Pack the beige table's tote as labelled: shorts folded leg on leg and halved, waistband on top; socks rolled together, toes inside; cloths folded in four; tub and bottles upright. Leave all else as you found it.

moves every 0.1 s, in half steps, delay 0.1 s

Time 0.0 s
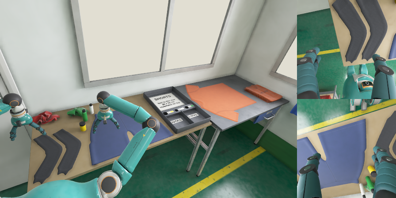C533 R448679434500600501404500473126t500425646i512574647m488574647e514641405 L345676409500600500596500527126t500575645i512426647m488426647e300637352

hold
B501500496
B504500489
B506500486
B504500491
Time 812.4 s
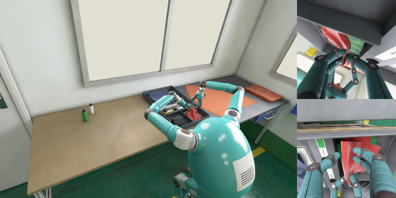C533 R628714559488599493549500413031t500475645i512524647m488523646e708659547 L609713546575565509457538582000t500506643i512492645m488491646e518688485

R500510500
R500512500
R500510500
R500506500
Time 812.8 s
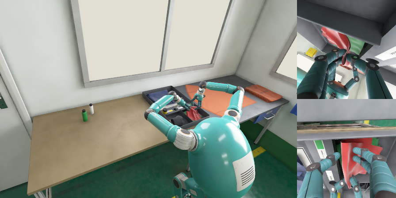C533 R628716559488599493549500413031t500475645i512524647m488523646e708660547 L609713546575565509457538582000t500506643i512492645m488491646e518688485

R500502500501500502500
hold
hold
R500500497t500502500i500498500m500499500
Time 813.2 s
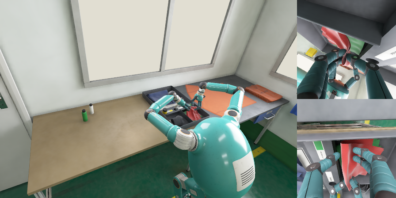C533 R628717559488599493550500413031t500475645i512524647m488523646e708660547 L609713546575565509457538582000t500506643i512492645m488491646e518688485

Rt500507498i500495499m500495499
R502500496t500501500i500498500m500499500
R502500496t500508498i500493498m500494499
R502500496t500501501i500497500m500498500
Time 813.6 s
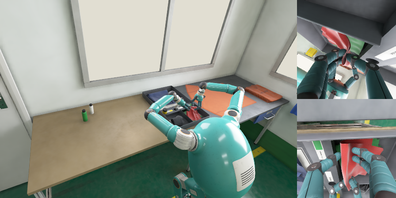C533 R628717559488599493549500413025t500479645i512521646m488521646e709660547 L609713546575565509457538582000t500506643i512492645m488491646e518688485

R502500496t500503501i500496501m500496501
R503500498t500502501i500497501m500497501
R503500498t500504500i500496500m500496500
R502500496t500504500i500495500m500495500
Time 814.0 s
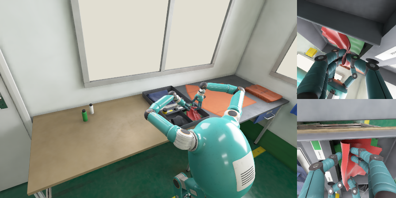C533 R629717558488599493549500413017t500483645i512516647m488517647e709660547 L609713546575565509457538582000t500506643i512492645m488491646e518688485

R502500496t500509497i500492498m500493498
R502500496t500517492i500486494m500486494
R502500496t500523488i500482492m500482492
Rt500518491i500485493
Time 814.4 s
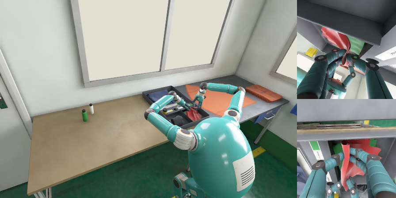C533 R629717557488599493549500413000t500494641i512507644m488508644e710660546 L609713546575565509457538582000t500506643i512492645m488491646e518688485

R503500498t500514493
Rt500514493m500487495
hold
hold
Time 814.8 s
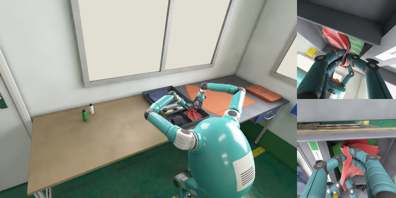C533 R630717557488599493549500413000t500494642i512506645m488507645e710660546 L609713546575565509457538582000t500506643i512492645m488491646e518688485

Rt500515492i500486494m500486494
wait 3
R499494498499500498500 L500494497503500500500
R499486496 L501488494505500504500
R501478494496500498500 L503480490508498504500
R502474493495500496500e494486499 L505476486510498503500
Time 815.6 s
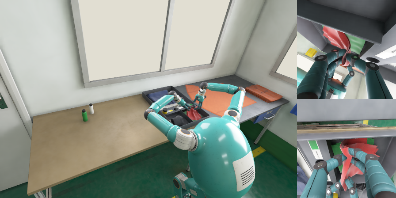C533 R630714556489599492549498413000t500495642i512506645m488507645e710659546 L610711545574566512456534583000t500506643i512492645m488491646e517686484

R501474492 L504476485508498504500
R500474490496500498500 L505476486508498504500
R502474489495500496500 L505476486508500504500
R503474488495500496500i500486493 L504476485508500504500
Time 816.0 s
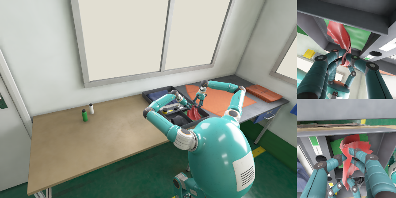C533 R630708553491599488549494413000t500495642i512506645m488507645e708657546 L610705542572568517454527585000t500506643i512492645m488491646e515682483

R503474488 L505476484508500504500e492474493
R504476485 L507478482510500503500e492474493
R505478484 L504478482507500502500
R507478482 L506478481507500502500
